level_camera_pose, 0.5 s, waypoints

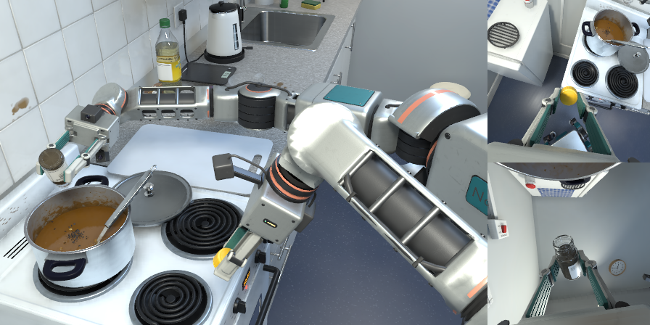R -353 515 720, -18 0 -98, 96 21 -18, 41. L -21 520 497, -43 89 15, 24 -4 97, 37. Camera 807, 0 57 82, 100 0 0
R412629430482500402596521482041 L495630374457589515524496597037

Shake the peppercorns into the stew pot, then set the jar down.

R411636432481499402596521482032 L494630375457589515524496597000
